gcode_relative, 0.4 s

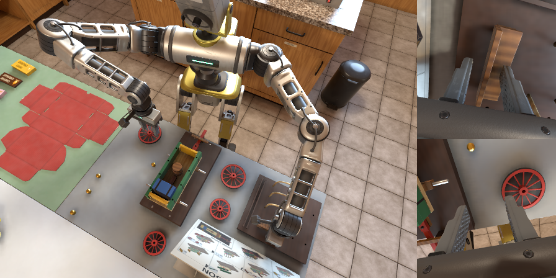R 316 -162 173, 5 0 -100, -24 -97 -1, 46. L 560 370 35, 0 0 -100, -97 24 0, 36. Base. Camera 721 146 953, -47 -9 -88, -22 97 2

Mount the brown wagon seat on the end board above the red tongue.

T1 G91 G1 X3.5 Y-32.7 Z-34.7 A0.2 B2.1 C0.1 S45.8
